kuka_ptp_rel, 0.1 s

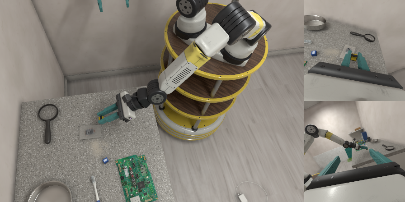R joints 95 24 20 117 56 95 38, 358 -418 241, 72 69 -7, 68 -72 -13, 110. L joints -13 51 6 95 134 20 18, 774 -174 67, 61 -59 -52, -70 -72 0, 24. Camera 1054 195 953, -45 -24 -86, -55 83 6

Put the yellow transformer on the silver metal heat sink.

L: PTP_REL {A1 1.34, A2 2.17, A3 2.42, A4 -3.91, A5 -3.43, A6 -2.46, A7 1.97}
L: GRIP(17.9)
